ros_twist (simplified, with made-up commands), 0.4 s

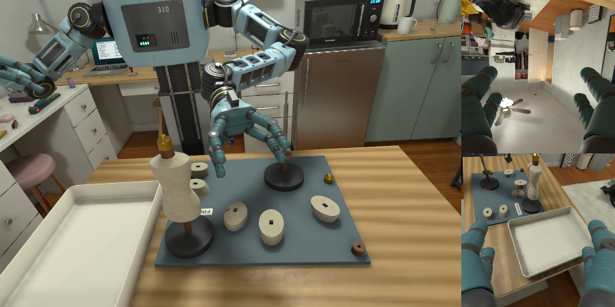R 496 -256 1158, 40 75 -52, 91 -39 13, 112, tips 19 -66 131, 19 66 131, -19 66 131, -19 -66 131. L 696 257 1066, 92 27 -28, -29 96 -4, 96, tips 19 57 132, 19 -55 132, -19 -55 132, -19 55 132. Base. Camera 1058 240 1322, -82 -4 -56, 1 100 -9

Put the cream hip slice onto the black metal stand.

right_twist: {linear: {x: 0.000, y: -0.001, z: 0.000}, angular: {x: 0.00, y: 0.00, z: 0.00}}
right_gripper: {position: 0.112}
right_thumb: {thumb_x: 0.000, thumb_y: 0.000, thumb_z: 0.000}
right_index: {index_x: 0.000, index_y: 0.000, index_z: 0.000}
right_middle: {middle_x: 0.000, middle_y: 0.000, middle_z: 0.000}
right_ring: {ring_x: 0.000, ring_y: 0.000, ring_z: 0.000}
left_twist: {linear: {x: -0.065, y: 0.017, z: -0.175}, angular: {x: -0.32, y: 0.71, z: 0.61}}
left_gripper: {position: 0.083}
left_thumb: {thumb_x: 0.000, thumb_y: -0.009, thumb_z: 0.001}
left_index: {index_x: 0.000, index_y: 0.011, index_z: 0.001}
left_middle: {middle_x: 0.000, middle_y: 0.011, middle_z: 0.001}
left_ring: {ring_x: 0.000, ring_y: -0.011, ring_z: 0.001}
cmd_vel: {linear: {x: 0.000, y: 0.000}, angular: {z: 0.000}}
